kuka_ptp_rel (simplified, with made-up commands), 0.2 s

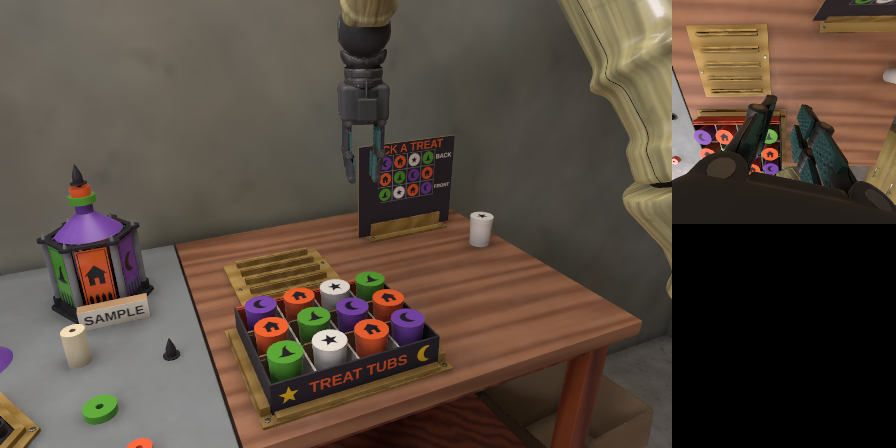R joints 150 12 -56 102 23 -54 -1, 501 -728 1023, 0 1 -100, -92 -38 0, 30. Torso joints 537. Base. Camera 288 124 1302, 27 -87 -40, -96 -29 -1

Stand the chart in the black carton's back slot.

PTP_REL {A1 -1.87, A2 0.80, A3 -2.45, A4 -3.31, A5 1.72, A6 -2.83, A7 5.89}
